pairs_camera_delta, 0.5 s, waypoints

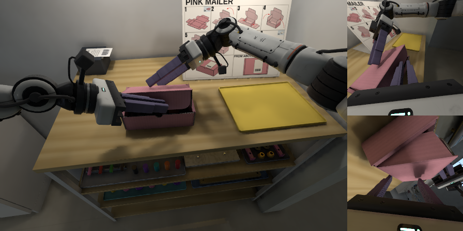R -57 -107 539, -82 52 25, -22 12 -97, 91. L -33 -25 444, 82 6 57, 45 55 -70, 12. Head -8 48. Camera 423, 0 -67 -74

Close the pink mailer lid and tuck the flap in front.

R: position x=+0 y=+4 z=-1 rotation rx=+3.9 ry=-0.5 rz=+0.3 grip=-1 | L: position x=-4 y=+2 z=+15 rotation rx=+4.0 ry=-0.1 rz=+2.1 grip=+1 | head pan=+0.0 tilt=-0.1
